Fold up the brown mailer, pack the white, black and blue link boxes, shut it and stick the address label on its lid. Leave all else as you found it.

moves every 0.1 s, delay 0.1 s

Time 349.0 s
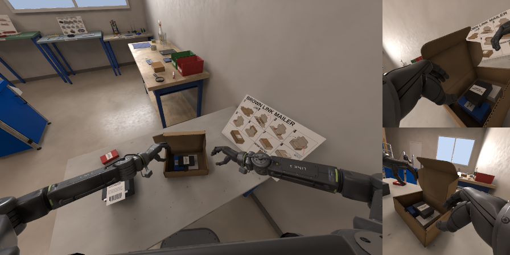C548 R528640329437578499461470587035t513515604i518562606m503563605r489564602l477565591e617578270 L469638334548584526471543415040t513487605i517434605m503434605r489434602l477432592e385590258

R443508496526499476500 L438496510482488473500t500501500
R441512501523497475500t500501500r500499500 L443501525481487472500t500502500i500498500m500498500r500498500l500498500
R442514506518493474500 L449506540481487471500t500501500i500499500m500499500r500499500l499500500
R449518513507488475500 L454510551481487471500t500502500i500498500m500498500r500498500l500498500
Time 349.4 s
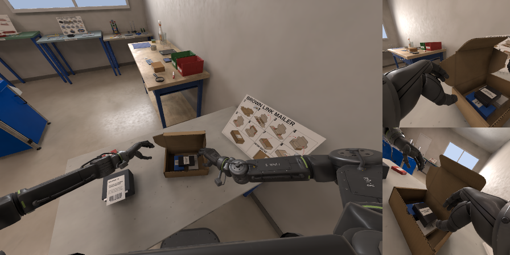C547 R509642329461589526449456574034t513516604i518562606m503562605r489563602l477565591e607578288 L447636338572568517497527404043t513489605i517433605m503433605r489432602l477430592e379583251

R456521518495482476500 L459511556481487472500t500502500
R465527522485481477500e432461554 L474513557483492476500
R472534523480483477500e420452551 L497516557488498483500
R482532520483488481500 L526516549494505489500
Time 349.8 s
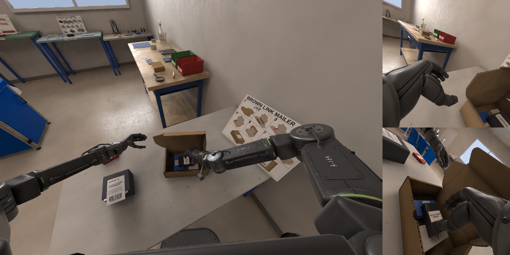C548 R497650333480596519428473564033t513516604i518562606m503562605r489563602l477564591e587575305 L436639353587547515513506401046t513490605i517431605m503431605r489431602l477429592e383581264

R491524514 L551514536498509494500
R498515506 L553510520500509497500
R501513500 L539505507
R502510497
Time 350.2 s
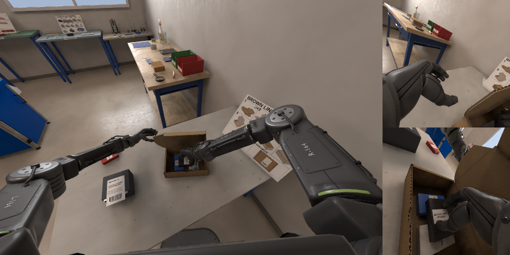C548 R492659338495600503419495558033t513516604i518562606m503562605r489563602l477564591e569566313 L449644367593537504505500400047t513490605i517431605m503431605r489431602l477429592e399587280

R501510498
L500501501500500500500
hold
Rt501498502
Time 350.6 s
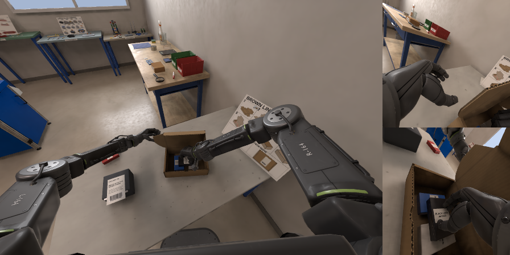C547 R492659339496600503419495558032t512518603i518562606m503562605r489563602l477564591e567566315 L451644368593537504504500400047t513490605i517431605m503431605r489431602l477429592e401588283

Rt501498502 L501500500
L501500497
L500500488
L501500479500501500500
